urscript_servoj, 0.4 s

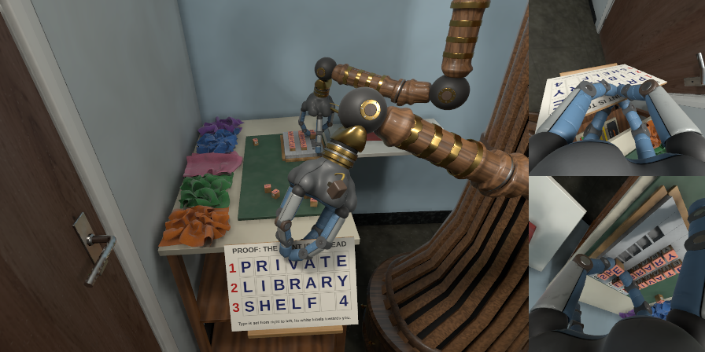R joints 71 -10 -42 109 -10 -89 -35, 489 -437 847, 15 -15 -98, 99 7 14, 19, tips 0 -18 179, 137 0 164, 0 20 178, -138 0 164. L joints -49 -11 49 125 -19 -88 -141, 588 402 1028, 48 43 -76, 58 49 65, 4, tips 0 12 175, 11 0 175, 0 -12 176, -11 -1 176. Torso joints 557. Base. Camera 575 835 1484, 9 -83 -55, -100 -6 -8
servoj([1.2401, -0.1827, -0.7250, 1.8941, -0.1740, -1.5478, -0.6088]) # right
rq_move(230) # right
set_thumb([0.000, -0.018, 0.179]) # right
set_index([0.137, 0.000, 0.164]) # right
set_middle([0.000, 0.020, 0.178]) # right
set_ring([-0.138, 0.000, 0.164]) # right
servoj([-0.8557, -0.1915, 0.8556, 2.1834, -0.3314, -1.5305, -2.4622]) # left
rq_move(250) # left
set_thumb([0.000, 0.012, 0.175]) # left
set_index([0.011, 0.000, 0.175]) # left
set_middle([0.000, -0.012, 0.176]) # left
set_ring([-0.011, -0.001, 0.176]) # left
set_torso([0.557])
set_base([0.000, 0.000, 0.0000])

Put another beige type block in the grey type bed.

servoj([1.2391, -0.1877, -0.7215, 1.8938, -0.1696, -1.5539, -0.6107]) # right
rq_move(250) # right
set_thumb([0.000, -0.017, 0.177]) # right
set_middle([0.000, 0.018, 0.177]) # right
servoj([-0.8565, -0.1917, 0.8547, 2.1845, -0.3341, -1.5314, -2.4619]) # left
rq_move(255) # left
set_thumb([-0.005, -0.009, 0.160]) # left
set_index([-0.024, -0.019, 0.144]) # left
set_middle([0.017, 0.026, 0.141]) # left
set_ring([0.022, 0.014, 0.148]) # left
set_base([0.000, 0.000, -0.0003])
